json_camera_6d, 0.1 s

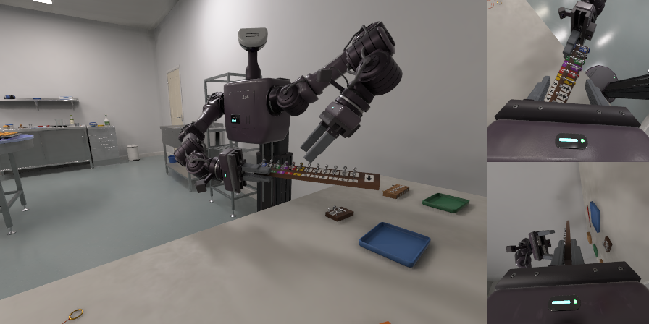R 57 31 561, 88 9 -47, 13 90 41, 12. L 154 -26 529, -58 73 36, 14 -34 93, 70. Camera 295, -2 -97 -23
{"right": {"position": [0.057, 0.031, 0.561], "rotation": [-0.462, 0.421, -0.780, 0.131, 0.903, 0.410], "gripper": 0.012}, "left": {"position": [0.154, -0.026, 0.529], "rotation": [-0.804, -0.588, -0.091, 0.144, -0.341, 0.929], "gripper": 0.070}}

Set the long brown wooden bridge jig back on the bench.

{"right": {"position": [0.059, 0.024, 0.559], "rotation": [-0.438, 0.374, -0.817, 0.100, 0.924, 0.370], "gripper": 0.000}, "left": {"position": [0.156, -0.032, 0.528], "rotation": [-0.757, -0.653, -0.016, 0.253, -0.316, 0.914], "gripper": 0.070}}
